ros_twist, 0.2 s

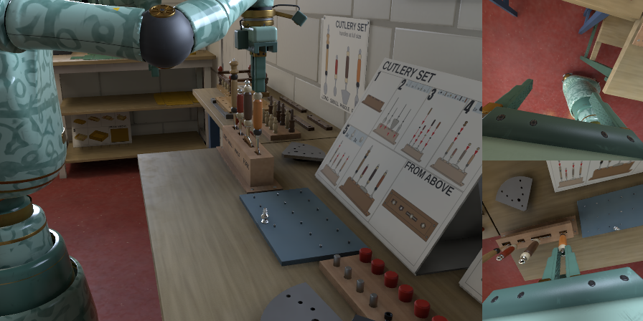R 569 -170 218, 1 1 -100, 1 -100 -1, 11. L 388 318 190, 0 0 -100, 0 -100 0, 110. Base. Camera 295 -1134 402, 22 92 -33, 97 -24 -1

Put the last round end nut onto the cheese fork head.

right_twist: {linear: {x: 0.001, y: 0.002, z: 0.000}, angular: {x: 0.00, y: 0.02, z: -0.02}}
right_gripper: {position: 0.000}
left_twist: {linear: {x: 0.000, y: 0.000, z: 0.000}, angular: {x: 0.00, y: 0.00, z: 0.00}}
left_gripper: {position: 0.110}
cmd_vel: {linear: {x: 0.000, y: 0.000}, angular: {z: 0.00}}
